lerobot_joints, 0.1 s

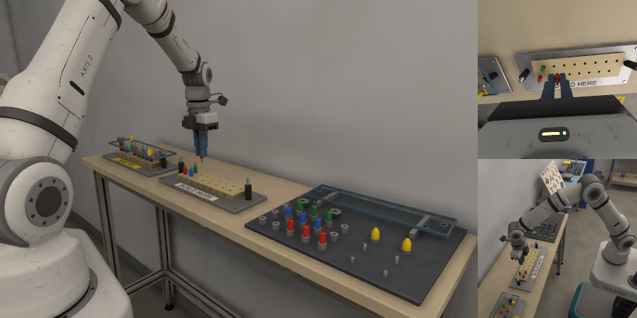R joints -34 34 92 -1 54 26, 539 320 100, 0 -1 -100, 15 -99 1, 11. Torso joints 506. Base. Camera 48 -515 373, 58 76 -29, 80 -61 -1
{"j1.pos": -33.9, "j2.pos": 33.7, "j3.pos": 91.9, "j4.pos": -0.6, "j5.pos": 54.5, "j6.pos": 25.8, "grip.pos": 10, "t1.pos": 506.3, "forward.pos": 0.0, "left.pos": 0.0, "turn_left.pos": 0.0}

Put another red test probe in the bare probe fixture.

{"j1.pos": -34.4, "j2.pos": 36.1, "j3.pos": 92.1, "j4.pos": -0.4, "j5.pos": 51.6, "j6.pos": 26.1, "grip.pos": 0, "t1.pos": 506.4, "forward.pos": 0.1, "left.pos": 0.0, "turn_left.pos": 0.0}
